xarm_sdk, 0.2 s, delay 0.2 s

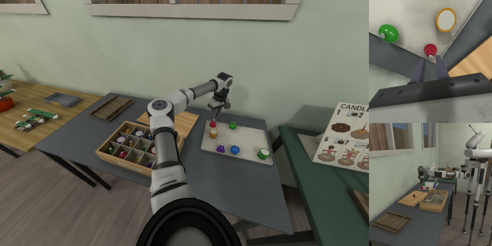R 835 -138 90, -1 1 -100, -52 86 2, 26. Base. Camera 252 6 583, 71 5 -70, 8 -100 0
arm.set_servo_cartesian([835.0, -138.0, 89.6, 179.0, 0.1, -148.9])
arm.set_gripper_position(199)
base.move(0.0, 0.0, 0.0)

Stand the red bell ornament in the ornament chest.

arm.set_servo_cartesian([836.0, -137.9, 85.6, 179.2, 0.2, -149.0])
base.move(0.0, -0.1, 0.0)
